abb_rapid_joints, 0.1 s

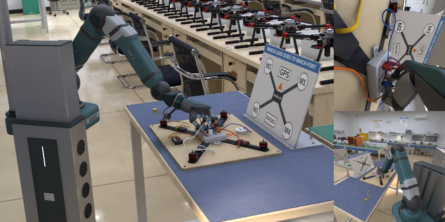R joints 97 31 114 -32 -62, -43 -635 51, -60 -54 -58, 61 -79 11, 2, tips 17 34 106, 18 57 109, 6 45 63. Torso joints 529. Base. Camera -1794 -1175 705, 89 35 -30, 35 -93 -6
MoveAbsJ [97.2,31.4,113.9,-31.5,-61.6], vmax, fine, tool0;
g_MoveTo 2.5;
Set_thumb [16.7,33.7,106.4];
Set_index [18.2,57.4,109.2];
Set_middle [6.3,45.0,62.7];
Set_torso [529.4];
Set_base [0.0,0.0,0.0];

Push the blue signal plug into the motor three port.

MoveAbsJ [97.3,31.8,113.9,-31.9,-61.6], vmax, fine, tool0;
g_MoveTo 0.0;
Set_thumb [20.2,51.6,95.4];
Set_index [22.3,38.3,96.1];
Set_middle [6.3,45.0,62.8];
